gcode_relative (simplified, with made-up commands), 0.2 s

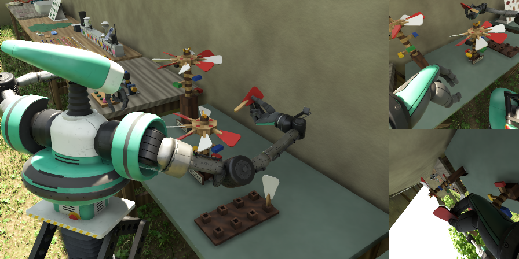R 586 -403 1083, 19 76 62, 45 50 -74, 0, tips 15 39 124, 24 53 125, 7 53 125, -10 43 56, -22 42 51. L 472 172 1011, -33 -26 -91, -64 77 2, 24, tips 15 -27 124, 24 -66 126, 6 -66 126, -10 -40 66, -21 -39 59. Base. Camera -637 -660 1629, 81 34 -48, 37 -93 -3

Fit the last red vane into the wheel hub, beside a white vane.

T1 G91 G1 X33.1 Y10.3 Z-14.6 A0.0 B5.4 C1.6 S0.2
T2 G91 G1 X0.0 Y0.0 Z0.0 A0.0 B0.0 C0.0 S23.6
